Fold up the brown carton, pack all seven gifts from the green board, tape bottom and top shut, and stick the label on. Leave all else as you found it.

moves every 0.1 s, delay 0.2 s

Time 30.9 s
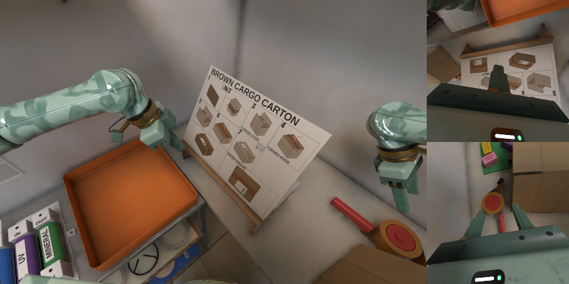C548 R615615299541577450423500437060e621545266 L472605334544590507484500599000e385562295 E505549

R498534509
R499543512
R499543512
R498542511
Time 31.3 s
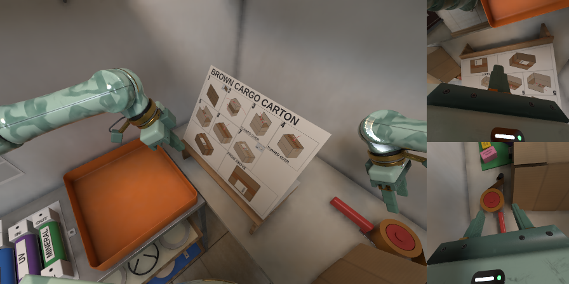C548 R615624302541577450422500437060e619549269 L472605334544590507484500599000e385562296 E505549

R497542511
R498542512501499500500
R498540512
R499526507
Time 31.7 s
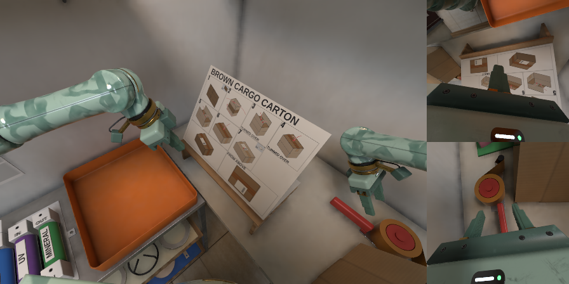C548 R614642307540576450422500437060e612560276 L472605334544590507484500599000e385562296 E505549

hold
hold
R500500500
R500500500500500500500
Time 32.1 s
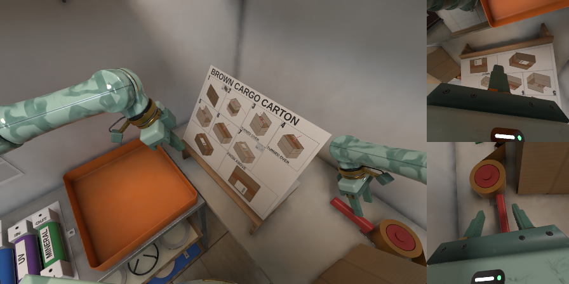C548 R614651309541577450423500437060e607568279 L472605334544590507484500599000e385562296 E505549

hold
R500501499
R501511497
R502522494500501500500
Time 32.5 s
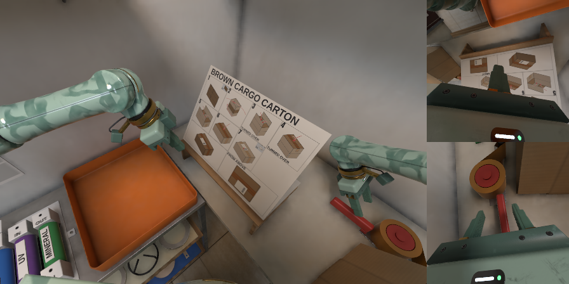C548 R614651309541577450423500437060e606568279 L472605334544590507484500599000e385562295 E505549

R502527492500502500500
R502527492
R504524491500501500500
R506520491
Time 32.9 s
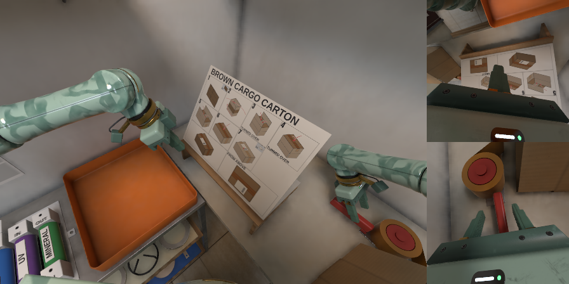C548 R615661307540576449421500438060e603574279 L472605334544590507484500599000e385562295 E505549

R507518490
R507515491
R504509494
hold
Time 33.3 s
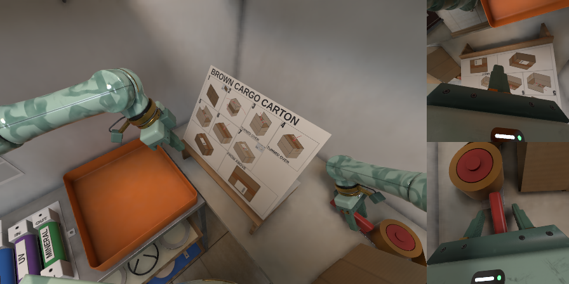C548 R618669303540576449421500439060e601579277 L472605334544590507484500599000e385562295 E505549

hold
R501500498500500500460
R501500498500500500460
R501500499499500499460
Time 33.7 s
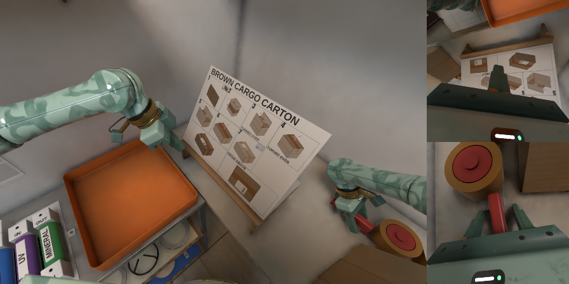C548 R618670303539577450421500438046e602579277 L472605334544590507484500599000e385562295 E505549

R501500499499500499478
hold
hold
hold
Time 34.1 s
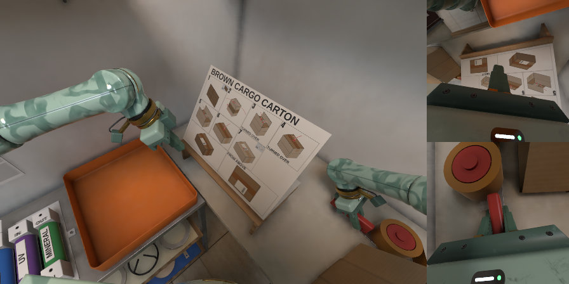C548 R618670302539577449421500438022e602579277 L472605334544590507484500599000e385562295 E505549

R500490499
R501480499500498500500
R502478501500494499500
R502482501499488499500
R502489502499483499500
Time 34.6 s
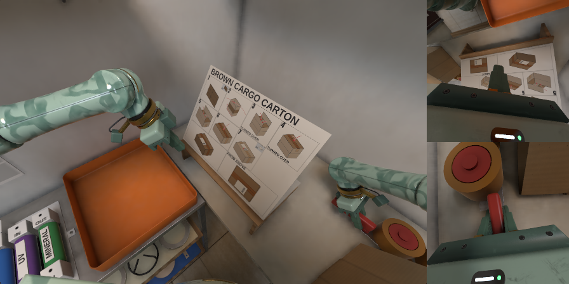C548 R618665302540577451423500437022e606575275 L472605334544590507484500599000e385562295 E505549

R502493502499479499500
R501496503499478499500
R499496503499478499500
R495497504499478499500e505495497
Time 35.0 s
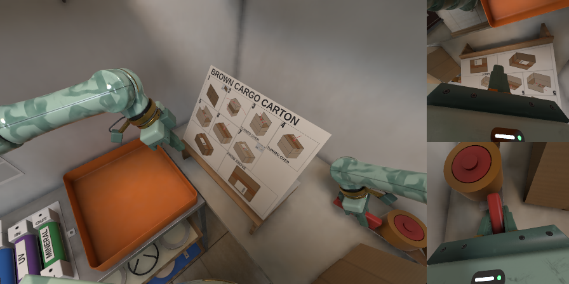C548 R619662303552577463442500418022e611572272 L472605334544590507484500599000e385562295 E505549

R492497504499478499500e504495498
R488498504499478499500
R484499503500478499500
R479499501500478499500
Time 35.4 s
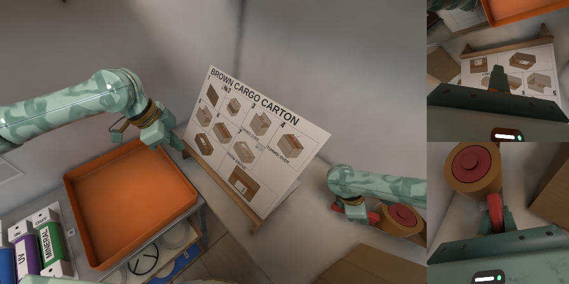C548 R617661305561577482472499404022e613570270 L472605334544590507484500599000e385562295 E505549

R474498500500478499500
R468499498500478499500
R463499496500479499500
R460499494500480499500
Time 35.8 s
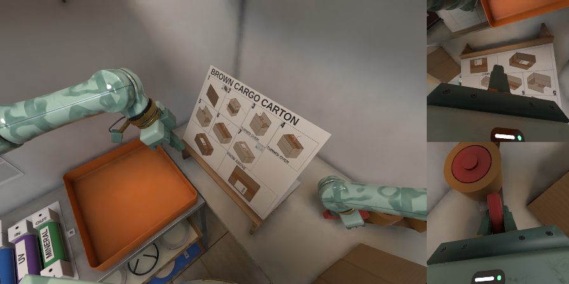C548 R609661306564577501502500400022e613571269 L472605334544590507484500599000e385562295 E505549

R459499493500482500500
R460500491500485500500
R461501490500488500500e485511510
R461501489501491500500e482512512
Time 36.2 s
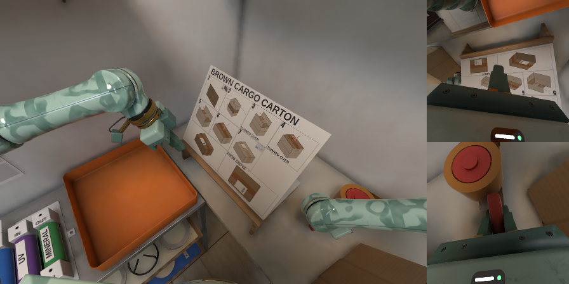C548 R591661303560577521534499406022e610575271 L472605334544590507484500599000e385562295 E505549

R461501488501493499500
R462501486501495499500
R463501486500495500500
R467503488500495500500
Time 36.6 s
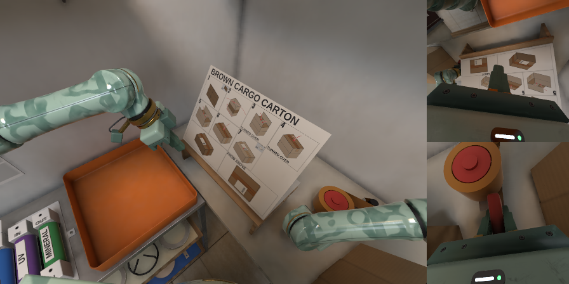C548 R575662299557577528545499411022e602581275 L472605334544590507484500599000e385562295 E505549

R474507491501496499500
R485512494501498499500
R494514497
R499510499
